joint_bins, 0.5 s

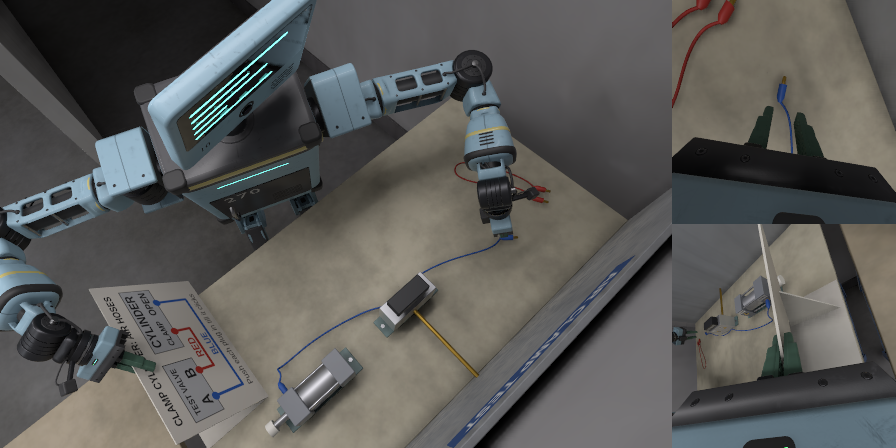R joints 93 94 -72 119 -63 51 7, 432 -362 237, 45 58 -68, 29 -82 -50, 3. L joints 68 91 -63 110 65 -78 -86, 385 580 94, 13 33 -94, 93 -36 1, 30. Torso joints 472. Base. Camera 690 63 1134, -43 8 -90, 35 93 -8

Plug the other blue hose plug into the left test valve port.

128 128 128 128 128 128 128 1 126 129 127 123 129 132 125 70 128 128 128 128
